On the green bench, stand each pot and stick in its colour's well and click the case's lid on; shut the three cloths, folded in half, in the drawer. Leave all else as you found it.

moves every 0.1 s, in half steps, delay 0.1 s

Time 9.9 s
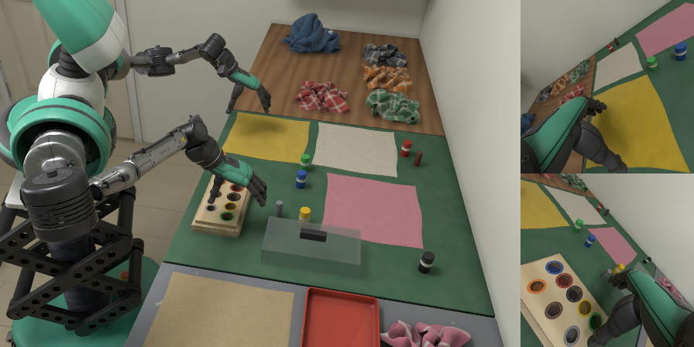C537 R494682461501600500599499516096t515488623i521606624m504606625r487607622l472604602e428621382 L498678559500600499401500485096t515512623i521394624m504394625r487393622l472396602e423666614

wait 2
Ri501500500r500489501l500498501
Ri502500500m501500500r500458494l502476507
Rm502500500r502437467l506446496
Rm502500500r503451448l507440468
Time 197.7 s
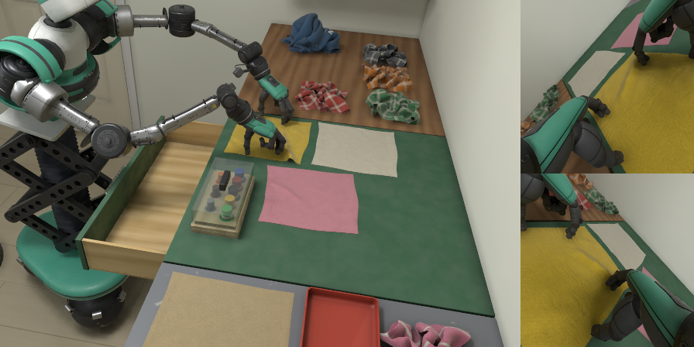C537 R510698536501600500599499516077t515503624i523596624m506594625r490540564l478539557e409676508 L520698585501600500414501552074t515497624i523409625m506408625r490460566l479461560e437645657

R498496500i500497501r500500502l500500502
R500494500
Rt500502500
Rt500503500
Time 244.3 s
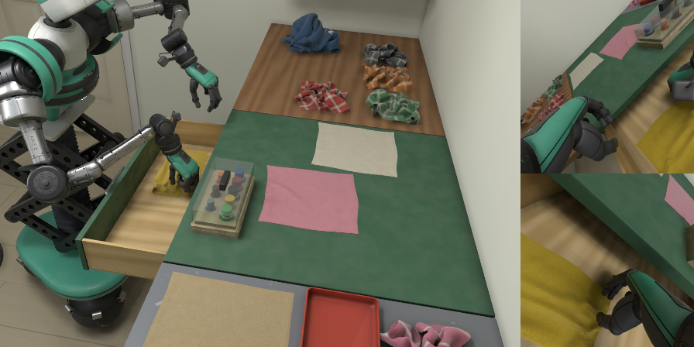C537 R449727527469595506593531483030t515524624i524570625m506570625r490540566l478539560e371696484 L463686578500600500407500538029t515475624i524431625m507432625r490460566l478460559e430635674

R500510500
R500506500
hold
hold
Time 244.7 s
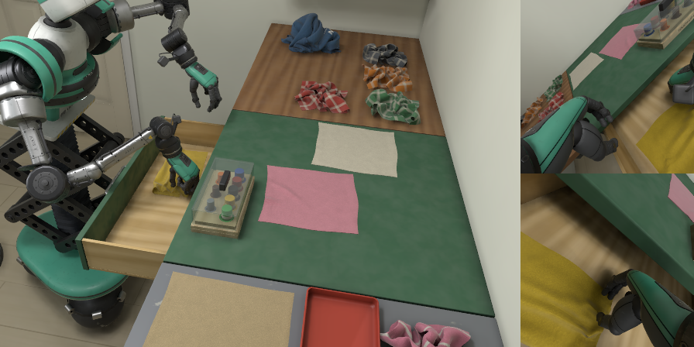C537 R449729527470595506594531483030t515524624i524570625m506570625r490540566l478539560e370696484 L463686578500600500407500538029t515475624i524431625m507432625r490460566l478460559e430635674

R498500500
hold
R496500501
R494502501
R492502502
R490500502
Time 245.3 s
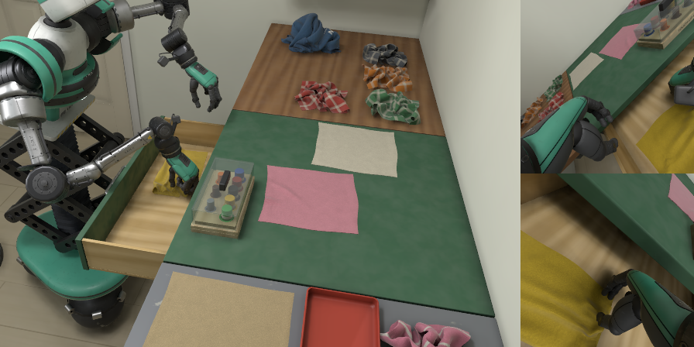C537 R448729528470595506594531483030t515524624i524569625m506570625r490540566l478539560e370696484 L463686578500600500407500538029t515475624i524431625m507432625r490460566l478460559e430635674

R490500500
R492502500
R492502502i500501501
R490502502
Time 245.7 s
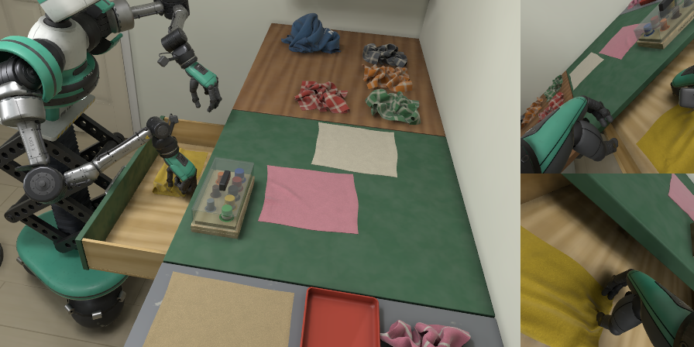C537 R447729528470595506594531483030t515524624i524569625m506570625r490540566l478539560e369696483 L463686578500600500407500538029t515475624i524431625m507432625r490460566l478460559e430635674

R490502500
R492502500i500502500
hold
R496502501
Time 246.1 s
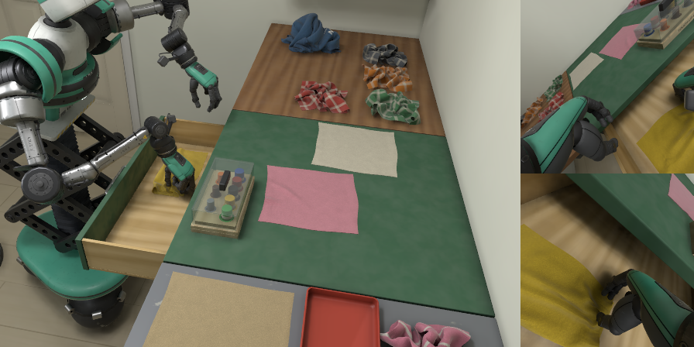C537 R445729528470595506594530483030t515524624i524569626m506570625r490540566l478539560e367696483 L463686578500600500407500538029t515475624i524431625m507432625r490460566l478460559e430635674

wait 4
R498500500
R498498500
R498496500
R496494501
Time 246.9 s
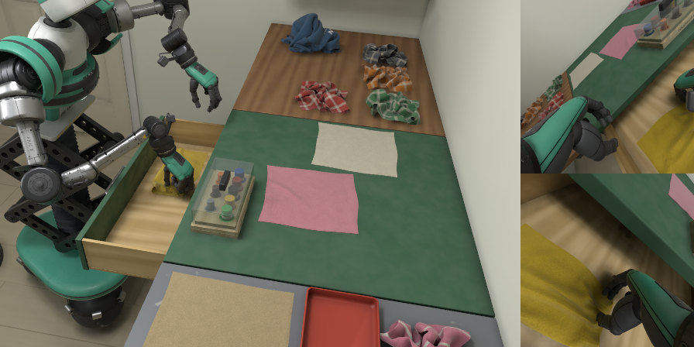C537 R445729528470595506594531483031t515524624i524571626m506570625r490540566l478539560e367696483 L463686578500600500407500538029t515475624i524431625m507432625r490460566l478460559e430635674

R494492501
R490494502i500499500
R486496503500500502500
R482498504501500504500
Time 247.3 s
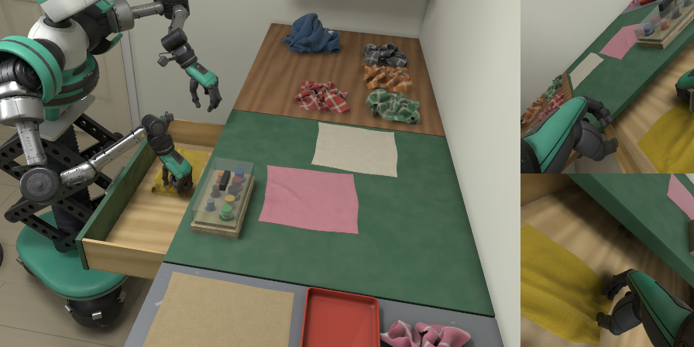C537 R443728529469595506593531483031t515524624i524570626m506570625r490540566l478539560e366696482 L463686578500600500407500538029t515475624i524431625m507432625r490460566l478460559e430635674

R480498502501500504500
R480498502499500504500
R480498502499500504500
R480498504501500504500
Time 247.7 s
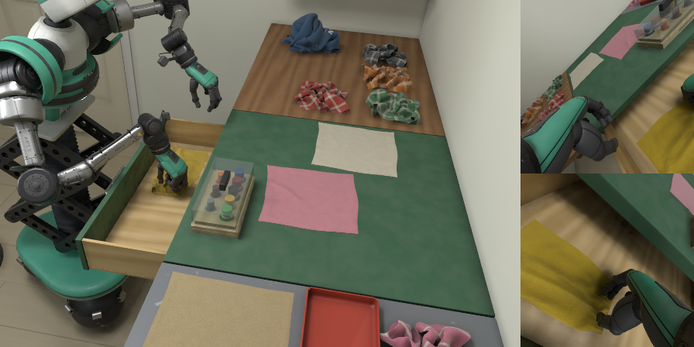C537 R439728529467594506593534483031t515524624i524570626m506570625r490540566l478539560e365696482 L463686578500600500407500538029t515475624i524431625m507432625r490460566l478460559e430635674

R480500502501500504500
R482500504501500504500
R482498504501500504500
R480498504501500504500
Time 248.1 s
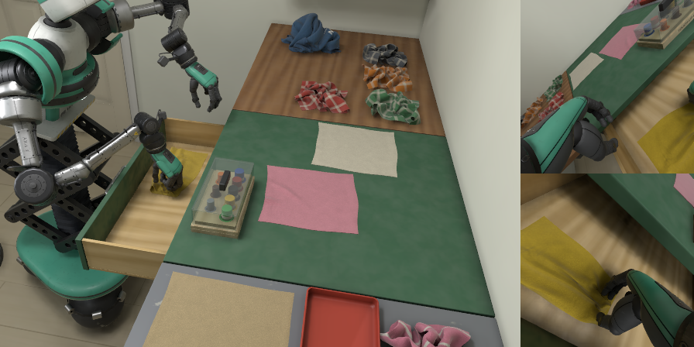C537 R435728530464593507592536483031t515524624i524570626m506570625r490540566l478539560e364696481 L463686578500600500407500538029t515475624i524431625m507432625r490460566l478460559e430635674

R480500502501500504500
R480500502501500504500
R482498502501500504500
R480498504501500504500
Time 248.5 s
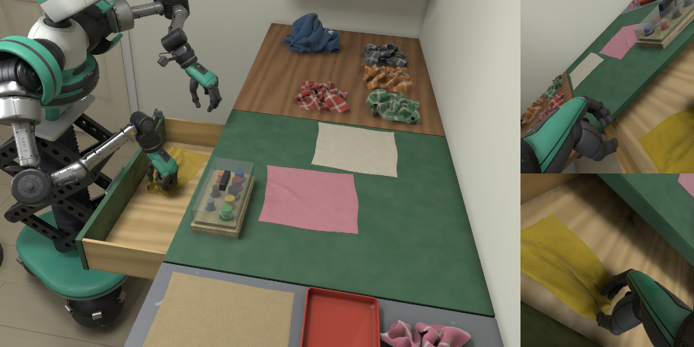C537 R431727531462592507591539483031t515524624i524570626m506570625r490540566l478539560e362696481 L463686578500600500407500538029t515475624i524431625m507432625r490460566l478460559e430635674

R480500504501498504500
R482500504501498504500
R486498503501500504500
R490498502
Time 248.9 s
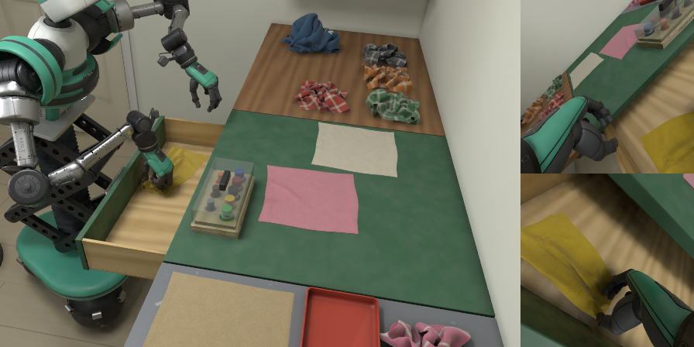C537 R427727531460591507590541484031t515524624i524570626m506570625r490540566l479539560e360696480 L463686578500600500407500538029t515475624i524431625m507432625r490460566l478460559e430635674

R494500501
R496500501
hold
hold
